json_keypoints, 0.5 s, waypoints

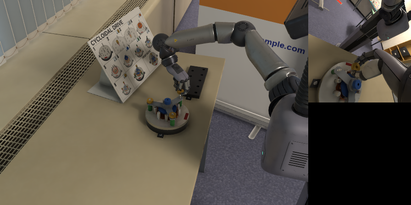R 441 -284 135, 1 1 -100, -88 48 0, 20, tips 12 21 104, 21 54 105, 5 54 105, -8 36 47. Base. Camera 233 772 903, 23 -76 -61, -96 -29 0
{"arm": {"points": [439.9, -285.1, 254.6, 458.2, -294.1, 134.6, 422.9, -274.7, 134.5], "thumb": [12.4, 21.2, 104.4], "index": [20.7, 54.0, 105.5], "middle": [4.8, 54.3, 104.8], "ring": [-8.3, 35.7, 47.1]}, "base": [0.0, 0.0, 0.000]}

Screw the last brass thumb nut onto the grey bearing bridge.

{"arm": {"points": [447.8, -311.6, 238.1, 458.6, -318.5, 118.1, 436.8, -305.8, 118.1], "thumb": [13.0, 31.5, 101.7], "index": [19.7, 48.6, 103.9], "middle": [4.6, 51.0, 104.2], "ring": [-8.3, 34.8, 47.8]}, "base": [0.1, 0.0, 0.000]}
